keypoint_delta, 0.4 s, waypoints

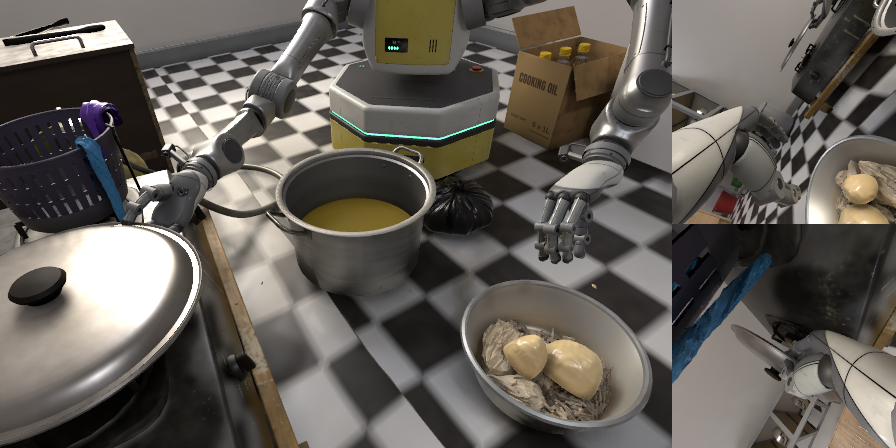R -337 355 521, -26 -60 -76, -20 80 -57, 0, tips 25 77 111, 26 90 135, 6 90 136, -11 91 132. L 335 461 499, -10 85 -52, 81 37 46, 66, tips 12 -10 134, 25 -92 136, 6 -92 135, -12 -92 131. Camera 742, -3 61 79, 100 5 0

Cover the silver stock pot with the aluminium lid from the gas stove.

R501499500501497503501496503t505516477i499487499m500490499r500501501 L500499500504503502496500498t500500500i500501500m500501500r500501500
